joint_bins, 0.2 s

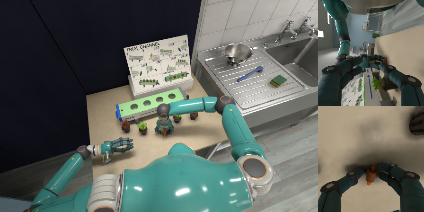R joints 88 26 -84 95 -97 80 -3, 380 24 17, -4 -2 -100, 1 -100 2, 31, tips 0 -24 145, 12 23 147, -12 24 146. L joints -15 67 -3 118 -31 58 83, 266 220 127, 15 -98 -11, -8 10 -99, 34, tips 0 26 146, 12 -25 147, -12 -25 147. Torso joints 480. Base. Camera -73 67 933, 59 -2 -81, -6 -100 -2

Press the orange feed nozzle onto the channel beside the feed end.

128 128 128 128 128 128 128 56 128 130 128 128 125 128 128 125 128 128 128 128 128 128 128 128 69 128 128 128 128 128 128 128 128 128 128 128 128 128
